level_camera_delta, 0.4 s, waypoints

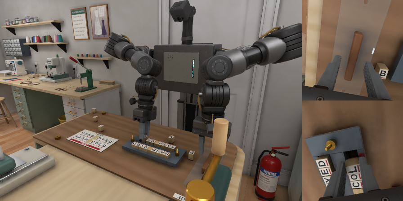R -37 378 704, -8 99 -12, 52 14 84, 23. L 189 366 544, 0 100 0, -85 0 53, 40. Base. Camera 433, -1 30 95, 100 2 0

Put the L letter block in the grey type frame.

R502507495512500493496 B500500500
